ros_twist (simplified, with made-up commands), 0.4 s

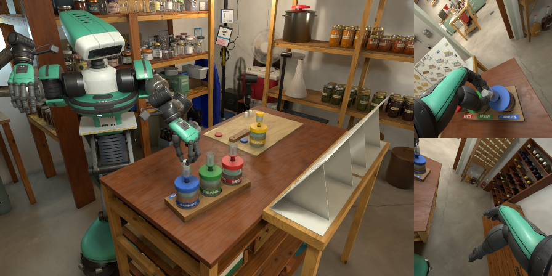R 376 -211 357, 0 0 -100, 100 0 0, 96, tips 15 -12 123, 21 106 124, 4 106 125, -13 107 122, -28 104 102. L 668 258 207, 1 -1 -100, -76 -65 0, 13, tips 15 -32 124, 24 -60 126, 5 -60 125, -10 -43 56, -22 -42 51. Base. Camera 1440 76 686, -85 28 -45, 31 95 0

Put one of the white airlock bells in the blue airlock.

right_twist: {linear: {x: 0.000, y: 0.000, z: 0.000}, angular: {x: 0.00, y: 0.00, z: 0.00}}
right_gripper: {position: 0.096}
right_thumb: {thumb_x: 0.000, thumb_y: 0.000, thumb_z: 0.000}
right_index: {index_x: 0.000, index_y: 0.000, index_z: 0.000}
right_middle: {middle_x: 0.000, middle_y: 0.000, middle_z: 0.000}
right_ring: {ring_x: 0.000, ring_y: 0.000, ring_z: 0.000}
right_little: {little_x: 0.000, little_y: 0.000, little_z: 0.000}
left_twist: {linear: {x: 0.001, y: -0.003, z: 0.001}, angular: {x: 0.00, y: 0.00, z: 0.00}}
left_gripper: {position: 0.019}
left_thumb: {thumb_x: 0.000, thumb_y: 0.022, thumb_z: 0.004}
left_index: {index_x: 0.001, index_y: -0.014, index_z: 0.003}
left_middle: {middle_x: 0.000, middle_y: -0.017, middle_z: 0.004}
left_ring: {ring_x: 0.000, ring_y: 0.000, ring_z: 0.000}
left_little: {little_x: 0.000, little_y: 0.000, little_z: 0.000}
cmd_vel: {linear: {x: 0.000, y: 0.000}, angular: {z: 0.000}}
